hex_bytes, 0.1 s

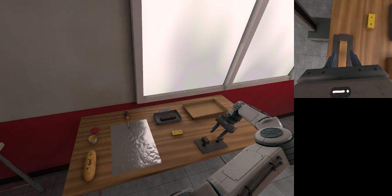R 451 665 533, -46 88 -13, -40 -8 91, 44. Base. Camera 768, 0 57 82, 100 0 0

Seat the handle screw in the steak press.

7DC7FA7DF8257A5666998800800800
